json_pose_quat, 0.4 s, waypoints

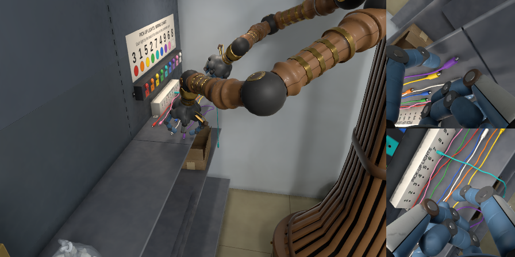R 709 -212 1143, 65 -33 -68, -66 18 -72, 0, tips 0 25 139, 17 0 179, 0 -22 92, -16 0 179. L 741 137 1023, 25 -26 -93, -17 94 -30, 0, tips 0 -26 137, 36 0 173, 0 23 90, -37 0 173. Base. Camera 399 1190 1641, 24 -84 -48, -97 -24 -5
{"right": {"position": [0.709, -0.212, 1.143], "rotation": [0.186, -0.533, 0.746, -0.353], "gripper": 0.000, "thumb": [0.000, 0.025, 0.139], "index": [0.017, 0.000, 0.179], "middle": [0.000, -0.022, 0.092], "ring": [-0.016, 0.000, 0.179]}, "left": {"position": [0.741, 0.137, 1.023], "rotation": [0.111, -0.101, 0.978, -0.144], "gripper": 0.000, "thumb": [0.000, -0.026, 0.137], "index": [0.036, 0.000, 0.173], "middle": [0.000, 0.023, 0.090], "ring": [-0.037, 0.000, 0.173]}, "base": [0.000, 0.000, 0.000]}

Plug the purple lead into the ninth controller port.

{"right": {"thumb": [0.000, 0.027, 0.137], "middle": [0.000, -0.023, 0.094]}, "left": {"position": [0.740, 0.136, 1.012], "thumb": [0.000, -0.030, 0.129], "index": [0.028, 0.000, 0.170], "middle": [0.000, 0.023, 0.094], "ring": [-0.029, 0.000, 0.170]}}
